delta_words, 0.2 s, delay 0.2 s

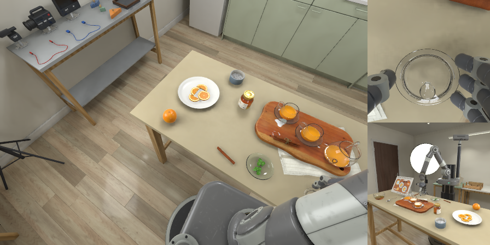R 553 782 88, 0 100 -1, -34 -1 -94, 87, tips 0 -58 176, 30 43 178, 0 52 178, -30 44 178. Base. Head 28 60. Camera 828, 0 86 51, 100 0 0

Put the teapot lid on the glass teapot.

R right 9 up 104 away 9 ccw 1 close 15t500508500i500498500m500493499r500496499 B500500500 E499500
